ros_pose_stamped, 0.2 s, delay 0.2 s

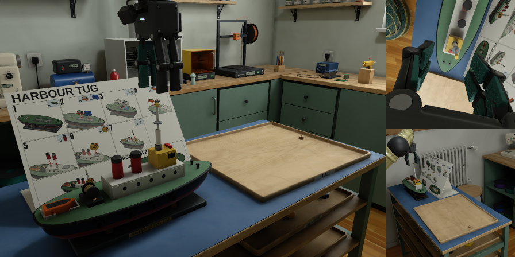R 756 -166 299, -1 0 -100, 93 -36 -1, 60. Camera 363 333 407, 50 -80 -31, -85 -53 -1
pose: {position: {x: 0.7564, y: -0.1664, z: 0.2994}, orientation: {x: -0.825, y: -0.564, z: 0.002, w: 0.004}}
gripper: {position: 0.0601}

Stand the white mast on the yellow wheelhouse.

pose: {position: {x: 0.7070, y: -0.1465, z: 0.3335}, orientation: {x: -0.825, y: -0.565, z: 0.003, w: 0.003}}
